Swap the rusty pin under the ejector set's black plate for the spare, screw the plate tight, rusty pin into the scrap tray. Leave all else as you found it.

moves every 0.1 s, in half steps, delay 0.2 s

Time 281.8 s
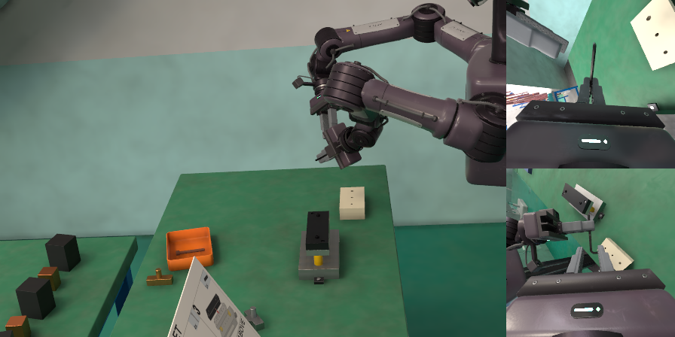C524 R533709760500573432449558563027e611644796 L525720748448557563536582455004e539635644

R500530467
R500532467497502498500
R500524471
R502520475
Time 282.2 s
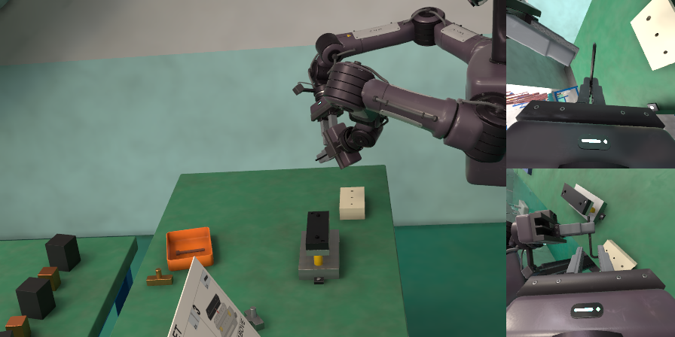C524 R533713756499573431449559563027e611646797 L525720748448557563536582455004e539635644

R504518479
R504508486
R502502494
hold
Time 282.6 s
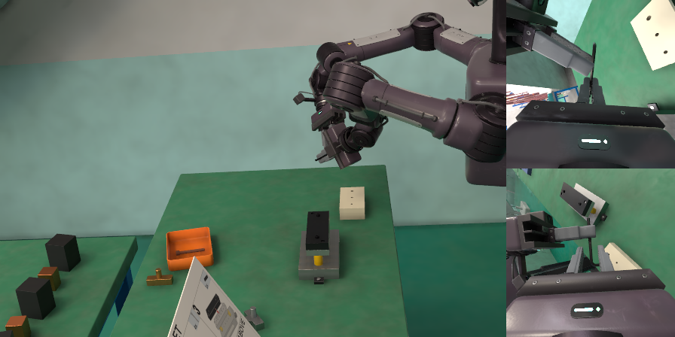C524 R533718751500572431450560563027e611650798 L525720748448557563536582455004e539635644

R502498497500500500473
hold
hold
hold
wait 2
